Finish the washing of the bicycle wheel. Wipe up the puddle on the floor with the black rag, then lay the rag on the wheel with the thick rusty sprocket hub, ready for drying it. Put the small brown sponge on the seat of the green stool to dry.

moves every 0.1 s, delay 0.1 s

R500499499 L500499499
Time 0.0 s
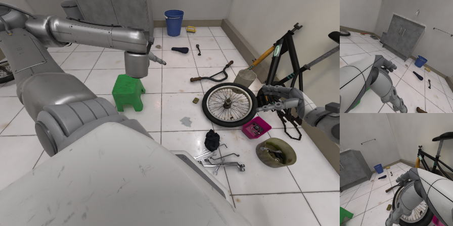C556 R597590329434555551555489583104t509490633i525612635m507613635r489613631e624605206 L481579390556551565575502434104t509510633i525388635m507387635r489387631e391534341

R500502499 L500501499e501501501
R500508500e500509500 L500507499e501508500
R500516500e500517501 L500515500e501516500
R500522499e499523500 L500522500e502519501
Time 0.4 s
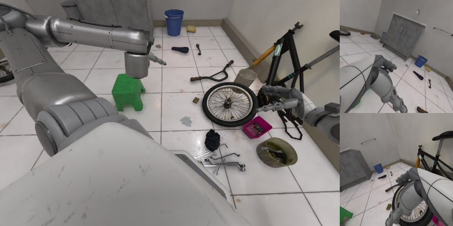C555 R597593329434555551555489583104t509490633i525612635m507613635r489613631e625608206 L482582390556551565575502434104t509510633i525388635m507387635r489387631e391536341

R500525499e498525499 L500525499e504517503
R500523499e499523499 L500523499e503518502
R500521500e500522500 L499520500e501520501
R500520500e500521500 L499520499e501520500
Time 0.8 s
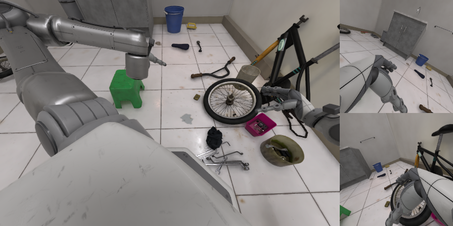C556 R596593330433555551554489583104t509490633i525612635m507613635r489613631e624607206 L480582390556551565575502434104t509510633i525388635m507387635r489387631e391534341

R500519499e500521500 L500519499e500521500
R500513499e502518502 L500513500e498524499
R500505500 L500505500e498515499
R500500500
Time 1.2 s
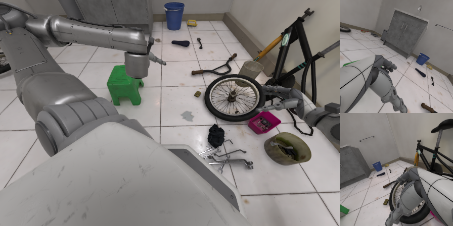C556 R596591328433555551554489583104t509490633i525612635m507613635r489613631e624606205 L480580389556551565575502434104t509510633i525388635m507387635r489387631e390535340

hold
hold
hold
hold
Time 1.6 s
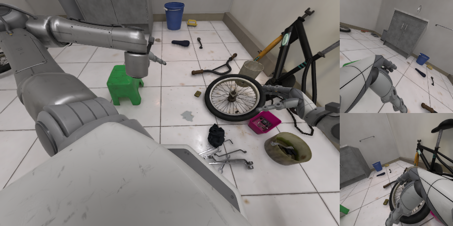C556 R596590328433555551554489583104t509490633i525612635m507613635r489613631e624606205 L480580389556551565575502434104t509510633i525388635m507387635r489387631e390534340

Rr500499500
Rr499481501
Rr499449488
Ri501500500r500434456
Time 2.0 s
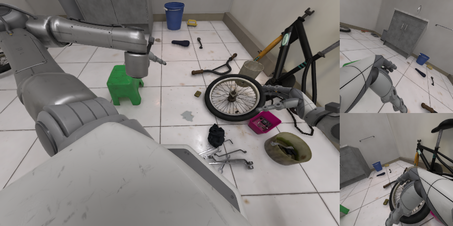C556 R596590328433555551554489583104t509490633i525612635m507613635r488591631e624606205 L480580389556551565575502434104t509510633i525388635m507387635r489387631e390534340

Rr501452446
Rr502481457
hold
Rr501499493
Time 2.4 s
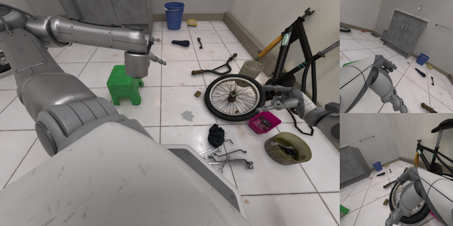C556 R596590328433555551554489583104t509490633i526612635m507613635r489543576e624606205 L480580389556551565575502434104t509510633i525388635m507387635r489387631e390534340

R500501499t500503501i500498501m500499500r500501495
R497512497499500499500t501507501i500495501m500495500
R493525495498500498500t502510501i500491501m500492500
R490535494498500498500t502511500i500491500m500490500
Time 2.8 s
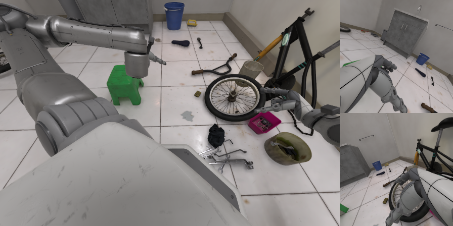C556 R595596327434557550554490583093t510497634i525604637m506608635r489544571e622608203 L480580389556551565575502434104t509510633i525388635m507387635r489387631e390534340

R488540493498499497500t500502499i500497498m500495500
R488544493497499497500t500502499m500495500e486518488
R487545493497500497500t500503500i500506499m500498500e485519489
R487545492497500497500t501516501i500500501m500492500r500500498e486517489
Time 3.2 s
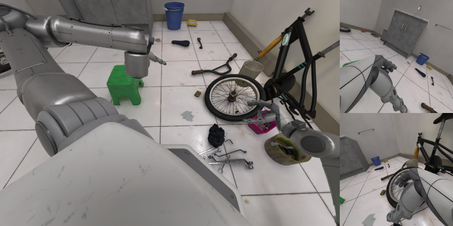C556 R589616324436561547553491584083t511502634i526602636m506601635r489544571e617615198 L480580389556551565575502434104t509510633i525388635m507387635r489387631e390534340

R488544492497500497500t500501500i500497500m500498500r500499500e486515489
R488544493497500497500t500505500i500496500m500497500e486514490
R488544493497499497500t499493499i500498499m500502500r500500501e486513491
R489542493496499497500
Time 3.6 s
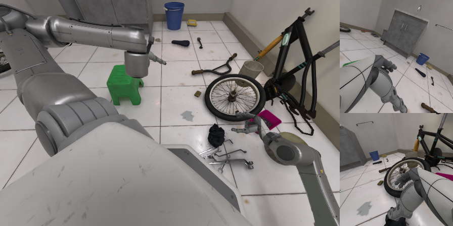C556 R585633322439566544553492585074t512508634i525599636m506598635r489543571e612620194 L480579389556551565575502434104t509510633i525388635m507387635r489387631e390534340

R489538493497500497500
R491534494498500497500
R493528495498500498500
R495516497
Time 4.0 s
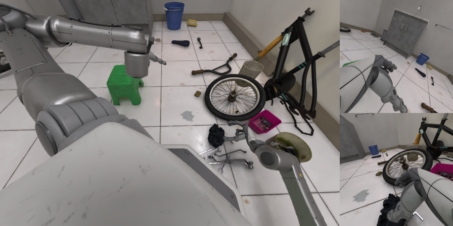C556 R580651318441570541552493585079t511504634i525599635m506599635r489544571e606625190 L480580389556551565575502434104t509510633i525388635m507387635r489387631e390534340

R498505499499500499500
hold
hold
hold
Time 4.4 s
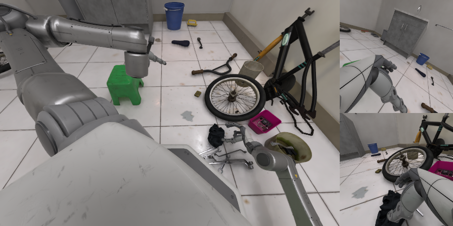C556 R580653318442571540552494585079t511504634i525599635m506599635r489544571e606625190 L480580389556551565575502434104t509510633i525388635m507387635r489387631e390534340

hold
hold
R500498500
hold
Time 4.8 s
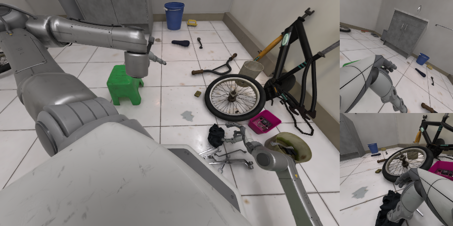C556 R580653318442571540552494585079t511504634i525599635m506599635r489544571e606625190 L480580389556551565575502434104t509510633i525388635m507387635r489387631e390534340

hold
hold
R494513503t501505500i500497500m500497500
R489527506t501507500i500495500m500495500e485512505
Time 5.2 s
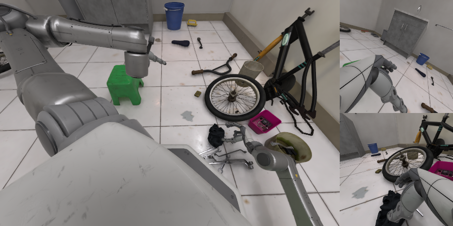C556 R579655319442571540552494585078t511504634i525598635m506599635r489544571e605626191 L480580389556551565575502434104t509510633i525388635m507387635r489387631e390534340

R488531507i500495500
R489528507t501506500i500495500m500495500
R491522506t501505500i500495500m500495500
R493516504t501505500i500495500m500495500
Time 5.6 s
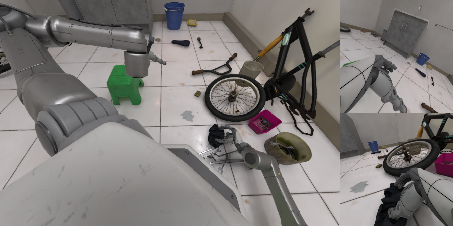C556 R574667322442571540551494586063t512512634i525592635m506592635r489544571e599630194 L480579389556551565575502434104t509510633i525388635m507387635r489387631e390534340

R496508502t501504501i500495500m500495500
R499502500t501504501i500495500m500495500
Ri500495500m500495500
Rt501503500i500495500m500495500
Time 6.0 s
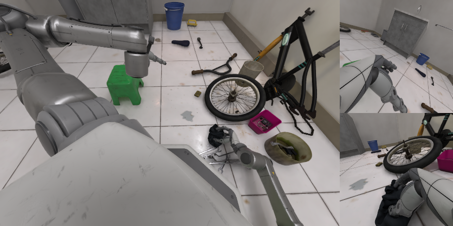C556 R573670322442571540552494585053t513517634i525586635m506587635r489544571e598631195 L480579389556551565575502434104t509510633i525388635m507387635r489387631e390534340

Rt501504500i500495500m500495500
Ri500495500m500495500
Rt501504500i500495500m500495500
Rt501504500i500495500m500495500
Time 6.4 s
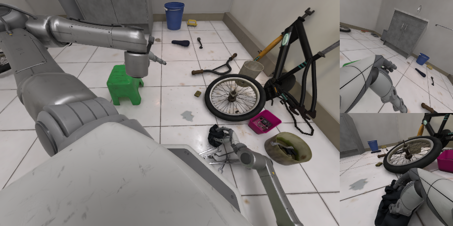C556 R573669322442571540552494585043t514521634i525580635m506581635r489544571e598631195 L480579389556551565575502434104t509510633i525388635m507387635r489387631e390534340

Rt501504500i500495500m500495500
Rt501504500i500495500m500495500
Rt501505500i500495500m501495500
Ri500495500m501495500
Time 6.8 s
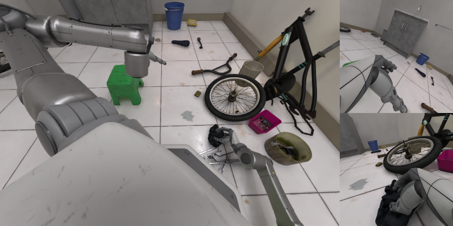C556 R573669322442571540552494585031t514526634i525573635m507574635r489544571e598631195 L480579389556551565575502434104t509510633i525388635m507387635r489387631e390534340

Rt501505500i500495500m500495500
Rt501505500i500495500m500495500
Rt501505500i500495500m500495500
Rt501505500i500495500m500495500
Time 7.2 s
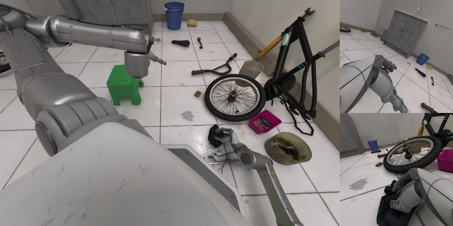C556 R573669322442571540552494585019t515532634i525567635m507568636r489544571e598631195 L480579389556551565575502434104t509510633i525388635m507387635r489387631e390534340

Rt501505500i500495500m500494500
Rt501505500i500495500m500494500
Rt501505500i500495500m500494500
Rt501505500i500494500m500494500
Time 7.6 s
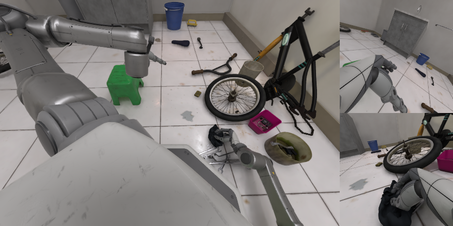C556 R573669322442571540552494585007t516537634i525561636m507561636r489544571e598631195 L480579389556551565575502434104t509510633i525388635m507387635r489387631e390534340

Rt501505500i500494500m500494500
Rt501505500i500494500m500494500
Rt501505500i500494499m500493499
Rt501506500i500494499
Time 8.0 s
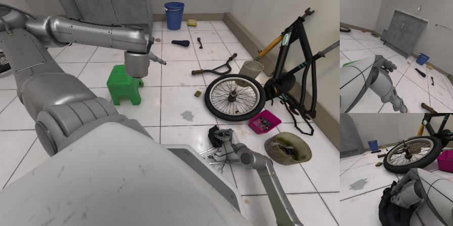C556 R573669322442571540552494585000t517540635i526556636m507556637r489544571e598631195 L480579389556551565575502434104t509510633i525388635m507387635r489387631e390534340

Rt501508499
R500490500t502513496i498494498m499492496
R500475500500499500500t504530487i495487494m497485491r500500497
R500461501500498499500t506544477i492480490m496478486e508494502
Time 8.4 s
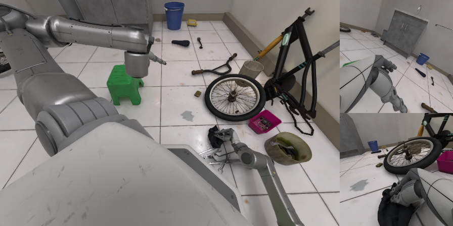C556 R573664322442571540551494586000t517541636i526553635m508555637r489544571e599630194 L480579389556551565575502434104t509510633i525388635m507387635r489387631e390534340

R499452501499498498500t507547474i492478489m495476485r500500497e511492506
R495450505499497498500t507547474r500500497e512491514
R486454513499497499500t507546474r500500497e508492525
R476465523499497499500t507546474r500500497e500496536
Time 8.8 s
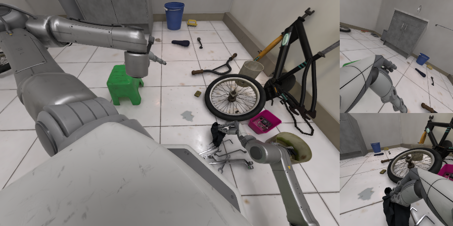C556 R571646324442573537548494587000t517542635i526552635m507554637r489544567e603627197 L480579389556551565575502434104t509510633i525388635m507387635r489387631e390534340

R468481532499497498500t507546474r500501497e490500543
R463493536499497498500t507546474r500501497e484501546
R461497537500497499500t507546474r500501497e480500545
R461499537500498498500t507546474r500501497e481497544
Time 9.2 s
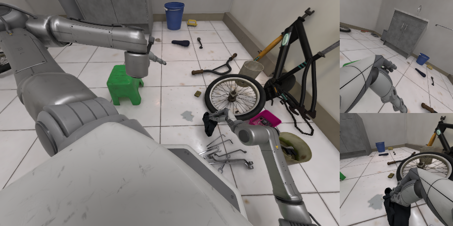C556 R557640338442575533544494590000t517542635i526552635m507554637r489545563e600627215 L480580389556551565575502434104t509510633i525388635m507387635r489387631e390534340

R461499537499498498500t507546474e491486547
R462502536499498498500t507546474r500501499e499477547
R463508535500498498500t507546474r500501499e497476545
R471520529500498498500t507546474e492483535
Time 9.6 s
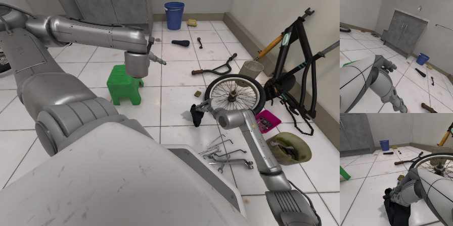C556 R540637358443577530540494591000t517542635i526552635m507554637r489546561e596614242 L482575391556551565575502434104t509510633i525388635m507387635r489387631e392529342

R482535518500498499500t507546474
R491542509500498499500t507546474
R497540503500498499500t507546474
R501535500500498499500t507546474
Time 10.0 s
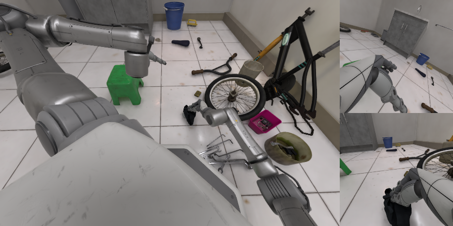C556 R534653363444578527537494593000t517542635i526552635m507554637r489546560e592613247 L482575391556551565575502434104t509510633i525388635m507387635r489387631e392529342

R501529499500499499500t507546474
R501519500t507546474
R500508500t507546474
Rt507546474
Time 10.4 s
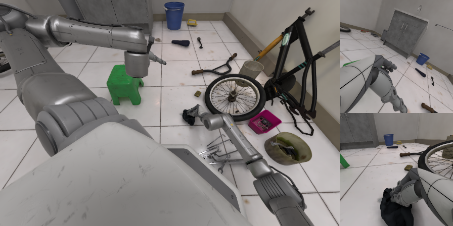C556 R534662363444579527536494593000t517542635i526552635m507554637r489546560e590613248 L482575391556551565575502434104t509510633i525388635m507387635r489387631e392529342

Rt507546474
Rt507546474
R501503499t507546474
R500508498t507546474
